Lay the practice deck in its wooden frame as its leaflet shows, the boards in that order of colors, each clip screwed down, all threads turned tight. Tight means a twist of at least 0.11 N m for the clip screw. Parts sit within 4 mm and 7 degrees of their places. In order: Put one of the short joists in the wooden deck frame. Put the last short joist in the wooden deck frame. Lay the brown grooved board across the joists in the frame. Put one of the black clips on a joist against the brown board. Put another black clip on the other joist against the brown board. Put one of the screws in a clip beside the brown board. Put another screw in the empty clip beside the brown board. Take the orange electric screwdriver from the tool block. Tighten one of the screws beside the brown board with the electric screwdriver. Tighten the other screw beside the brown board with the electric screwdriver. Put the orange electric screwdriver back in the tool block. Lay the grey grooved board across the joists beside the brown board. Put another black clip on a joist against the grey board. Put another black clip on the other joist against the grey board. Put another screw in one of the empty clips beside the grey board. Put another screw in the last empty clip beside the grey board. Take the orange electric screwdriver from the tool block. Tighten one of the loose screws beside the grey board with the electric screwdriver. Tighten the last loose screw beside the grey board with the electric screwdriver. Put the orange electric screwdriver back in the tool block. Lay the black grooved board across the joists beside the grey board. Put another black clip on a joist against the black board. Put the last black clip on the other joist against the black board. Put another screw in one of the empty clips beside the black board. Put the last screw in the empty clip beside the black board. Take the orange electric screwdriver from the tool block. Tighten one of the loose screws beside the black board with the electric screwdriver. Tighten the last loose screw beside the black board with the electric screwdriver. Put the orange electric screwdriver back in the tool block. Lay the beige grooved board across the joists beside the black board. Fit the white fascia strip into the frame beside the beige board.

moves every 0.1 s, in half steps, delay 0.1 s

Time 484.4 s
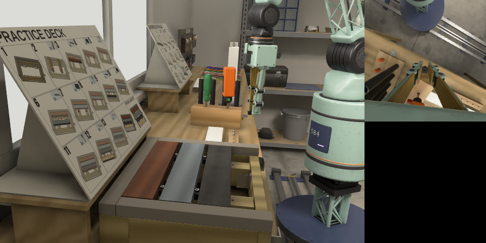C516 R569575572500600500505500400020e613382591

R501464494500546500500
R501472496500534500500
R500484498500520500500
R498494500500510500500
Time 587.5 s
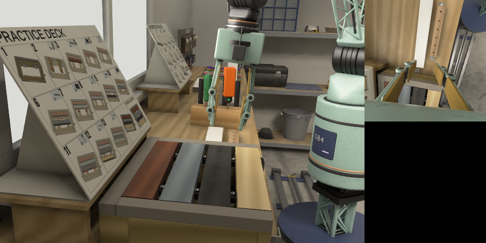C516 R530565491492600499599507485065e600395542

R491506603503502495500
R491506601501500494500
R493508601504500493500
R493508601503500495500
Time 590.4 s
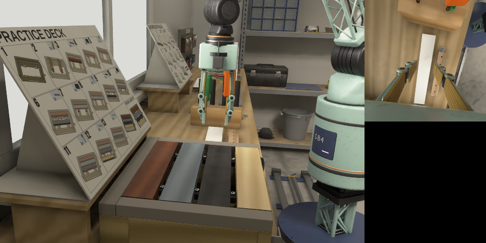C516 R527577527500600500599500485060e588397556

R492536453
R492536453
R495534466
R495534478
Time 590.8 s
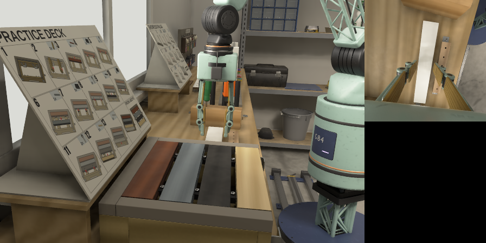C516 R525585517501600501599500485061e583404548

R498526489
R499518496
R501508502
hold
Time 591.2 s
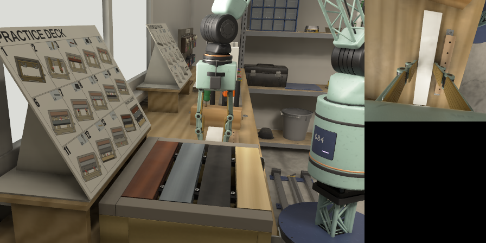C516 R524589515500600501599500485060e580406547

hold
R502500500500500502460
R502500500500500502460
R500500500500500500460
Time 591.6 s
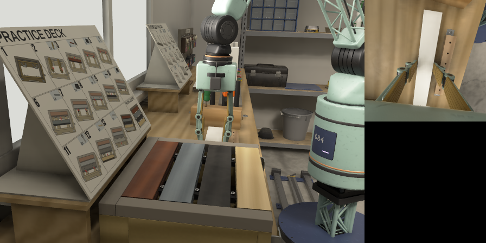C516 R525590515500600500599500485055e580406547

R500500500500500500490
R500500500500500500490
R500500500500500500490
hold
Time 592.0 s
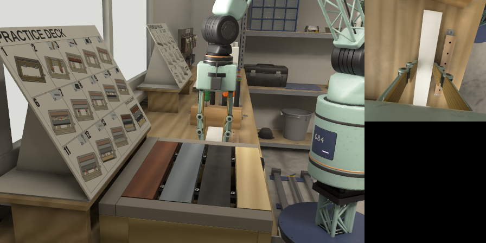C516 R525590515500600500599500485054e580406547

hold
hold
hold
R500484500
R500464500
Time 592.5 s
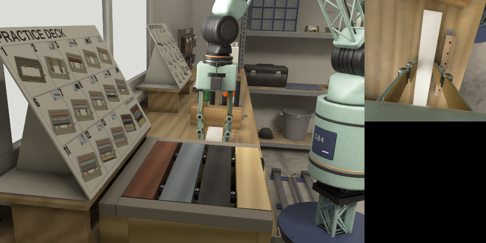C516 R525588515500600500599500485054e581405547

R500436500
R500416498
R501406494501500502500
R501412488503500507500
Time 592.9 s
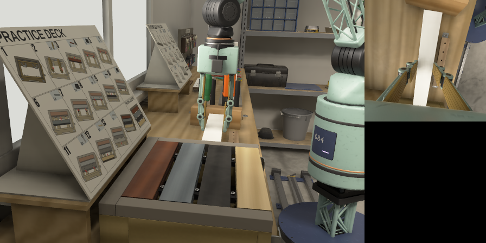C516 R525572514499600500599501485054e591396552

R506428475506500510500
R511446461507500512500
R514464448509500514500
R518472440511498515500
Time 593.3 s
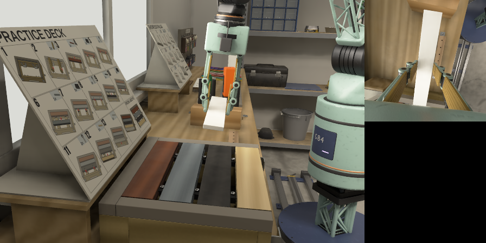C516 R527559507489599505598511485054e603391550

R518480432510498517500
R518484430508500518500
R519488428508500520500
R519490428507498522500
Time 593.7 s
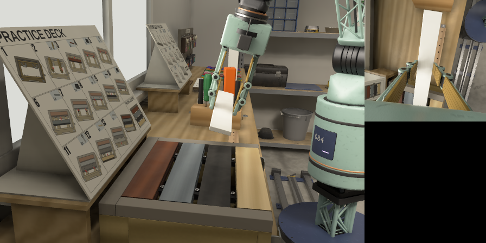C516 R531555490474596514595528487054e611391540

R519496428509498525500
R521498429508500527500
R520500431508500527500
R520498431508500528500
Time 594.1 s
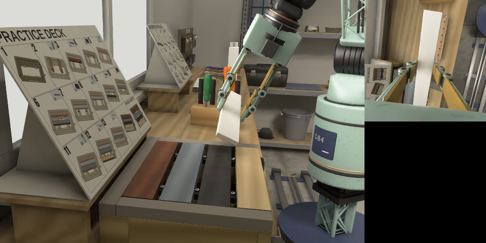C516 R535555476458589520589544489054e618395526

R518500430507500530500
R519498428506500534500
R519500428506498536500
R519500428506496538500
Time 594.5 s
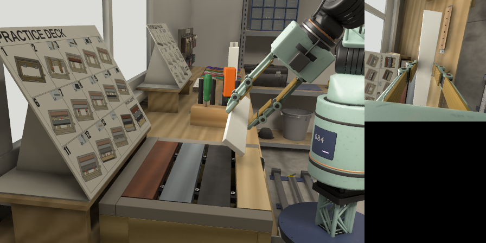C516 R539555459436573525573567492054e626402509

R518500430506496538500
R518502430505496540500
R518504430503496540500
R518508430503494540500
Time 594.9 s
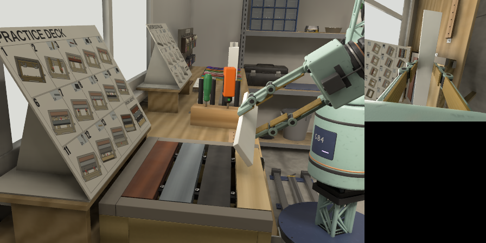C516 R542555445419554525554584496054e634415491

R518512432503494540500
R518516432501492539500
R519522435502492537500
R519524435500490535500
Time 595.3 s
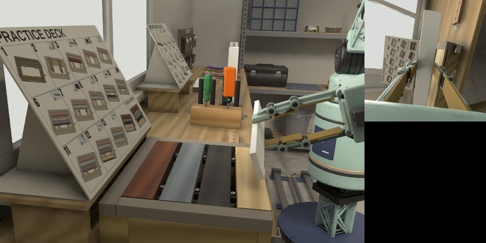C516 R547558430407529522530595499054e640433472

R516528438501490533500
R515530444500492529500
R511532453500492525500
R506530464501492521500
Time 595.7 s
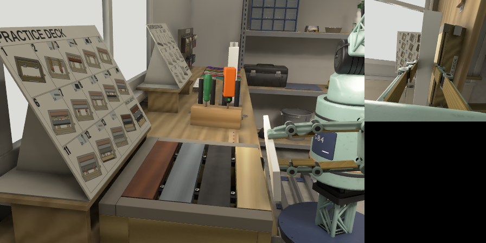C516 R550565416402507517507600499054e644453458

R497532477500494516500
R493530488502498511500
R490524498
R494516501
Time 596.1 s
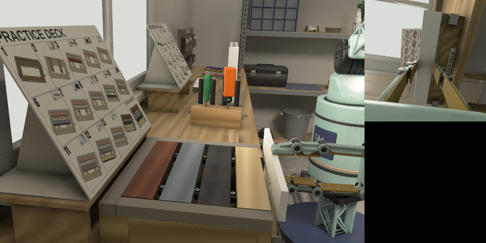C516 R549570414401500516500600500054e643465453

R495508503500498500500
hold
hold
hold
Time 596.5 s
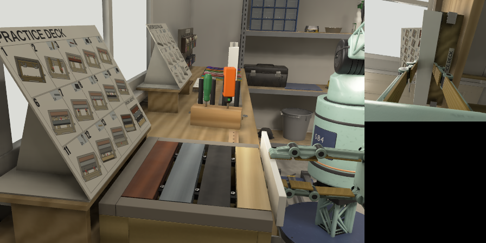C516 R549571414401500515500600500054e642465452

R498502500
R496504499
R494508499500502500500
R492510500
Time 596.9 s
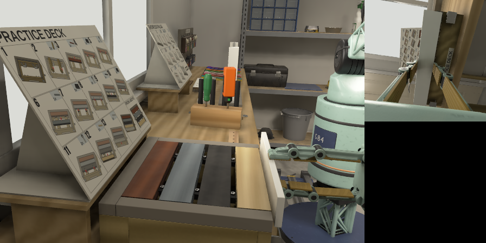C516 R548573414401500516500600500054e642467452

R494514499
R498516501
R498520500
R498520501
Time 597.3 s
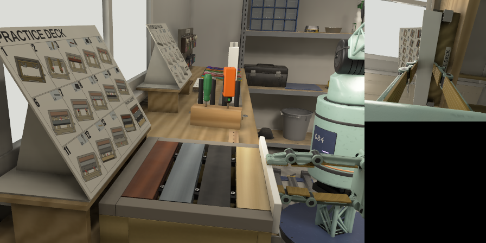C516 R547576414401500516500600500054e641470451

R500522500
R500522500
R500518500
R500512500500500500510
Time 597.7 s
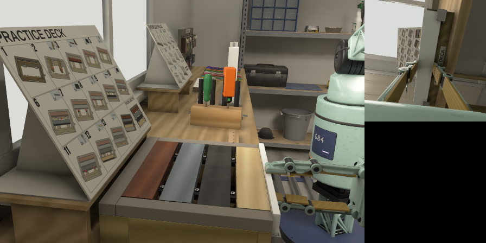C516 R547580414401500516500600500054e641474449

R500506500500500500507
hold
hold
hold
